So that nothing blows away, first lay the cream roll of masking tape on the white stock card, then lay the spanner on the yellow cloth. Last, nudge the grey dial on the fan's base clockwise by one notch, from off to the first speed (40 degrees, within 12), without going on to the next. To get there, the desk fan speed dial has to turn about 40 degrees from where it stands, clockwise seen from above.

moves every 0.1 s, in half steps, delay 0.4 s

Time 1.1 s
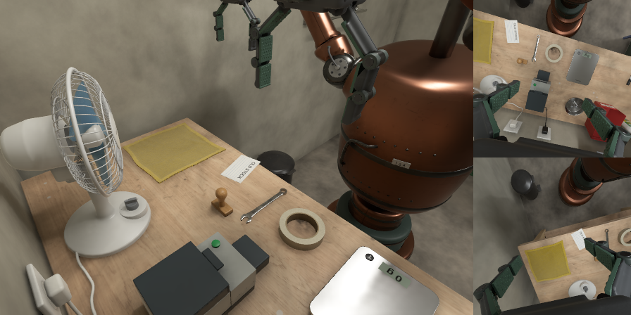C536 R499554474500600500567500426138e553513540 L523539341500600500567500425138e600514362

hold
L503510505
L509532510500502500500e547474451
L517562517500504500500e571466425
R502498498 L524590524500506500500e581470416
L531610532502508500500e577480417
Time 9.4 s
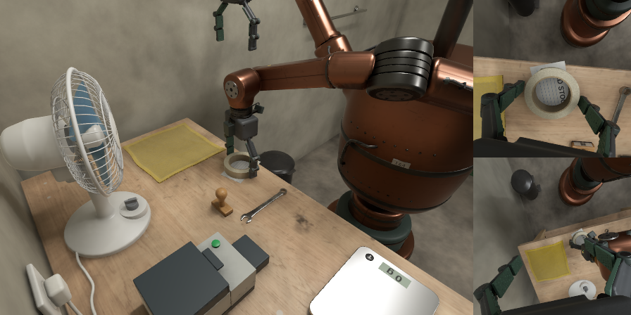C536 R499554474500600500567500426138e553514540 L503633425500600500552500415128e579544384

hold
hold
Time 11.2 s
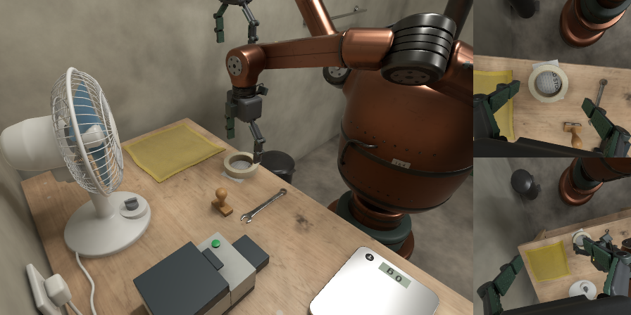C536 R498556474500600500567500426130e553514540 L505615421499600500553500415138e583534382

R482636473492500509460 L582476388e575454401
R487634459492500509460 L581478388e579462406
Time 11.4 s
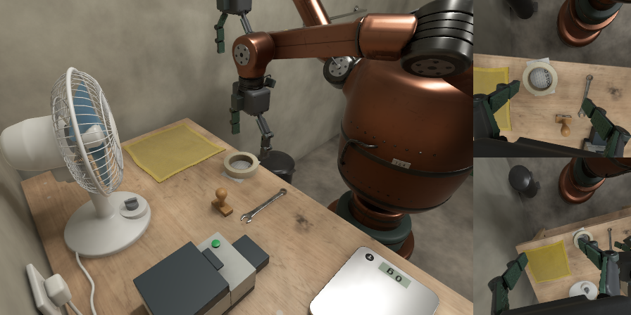C536 R497563473498600498567500426113e552516542 L510608415499600500553501415138e587527375

R496624439492500509460 L581478388e582468410
R505610420492500509466 L581478392e583474414
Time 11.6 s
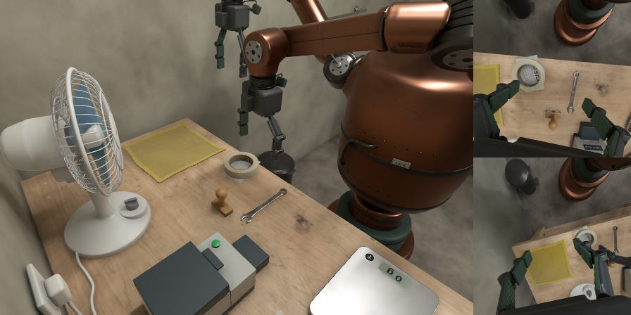C536 R495575472497600497567500426095e551518544 L516605406499600500552501415138e593521366

R515584411492502509500 L571480400e579480426
R519558410 L563484413
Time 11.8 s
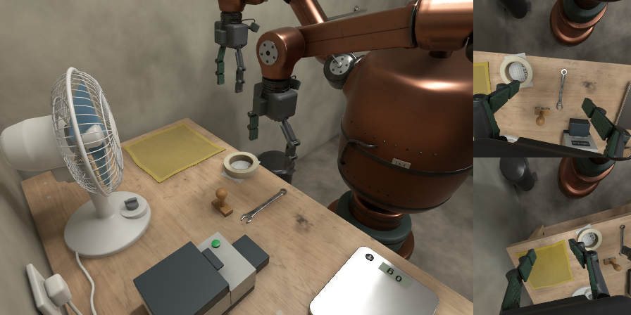C536 R493586470495600495567500426077e550520545 L523603396499600500553501415138e599517358

R522538415495500507500 L555486424
R521524424495500505500e378664488 L545488437
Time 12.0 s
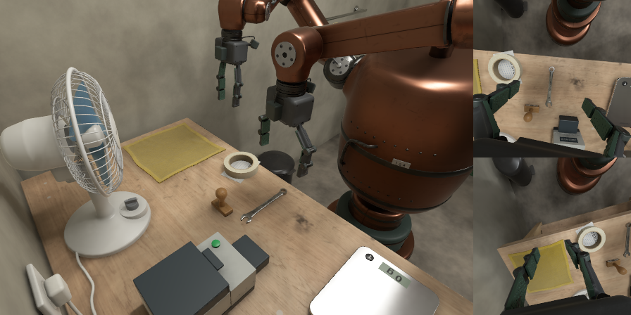C536 R493597465493600493567500425058e547522544 L530601387499600500552501415138e606514350

R519514436e384680479 L537490445
R518504442495500503500e401660461 L532490455
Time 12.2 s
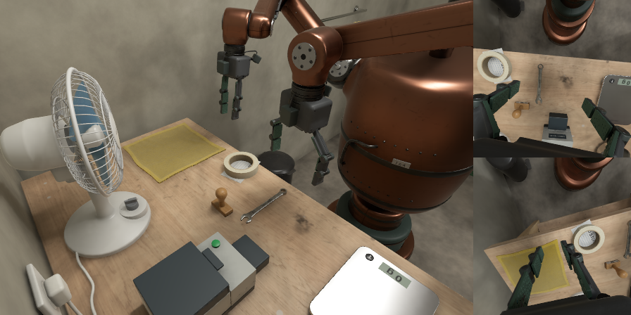C536 R494604457490599492566500425040e541525543 L536599379499600501553501415138e614512343

R517502446495500503500 L531490459
R519504446 L531490459
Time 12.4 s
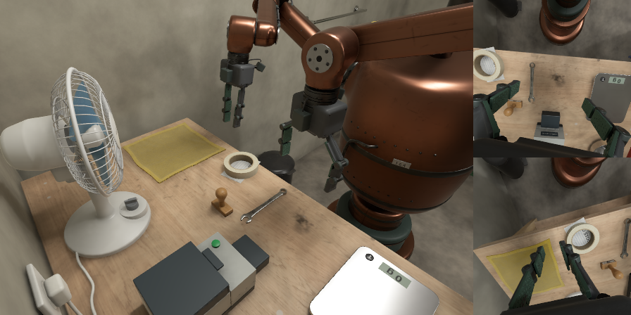C536 R496607450489599491566501425038e532533542 L541598372499600501553501415138e619511338

R526502431497500504500 L542488444e549496472
R534502404495500505500 L557484422e569498461
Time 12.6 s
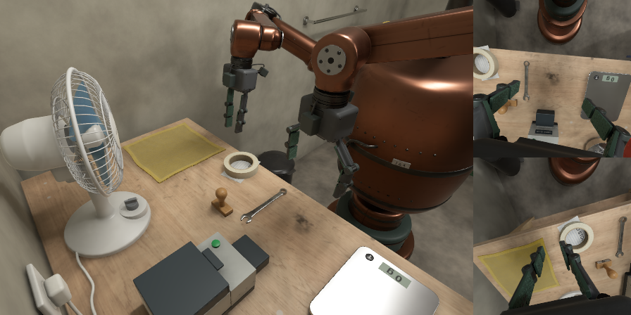C536 R497608445488599489566500425038e522549541 L543597368499600501552501415138e623511334

R545498378495500507500e423558364 L571480400e591500452
R551498365495500507500e434528351 L579478389e600506450
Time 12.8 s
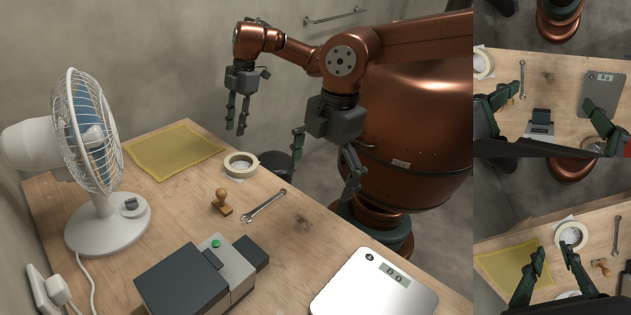C536 R499608440487598488566500425038e515560537 L546596365500600500552500415138e627511332

R553496363495500505500e446496351 L579478391e597508455
R551498365e460484351 L574478399
